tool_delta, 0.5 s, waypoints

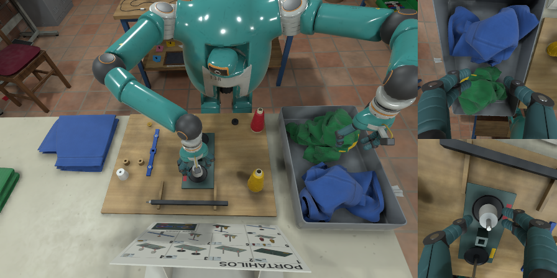R -86 716 364, -1 100 -2, -97 -1 -25, 51, tips 0 -35 146, 12 33 147, -12 33 147. L 392 585 364, 0 100 0, -100 0 3, 58, tips 0 38 145, 12 -37 147, -12 -37 147. Base. Camera 1622, -5 83 56, 100 6 0

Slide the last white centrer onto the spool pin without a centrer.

R500500476500500500503t500498500i500502500m500501500 L500500500500500500501t500500500i500500500m500500500 B500500500
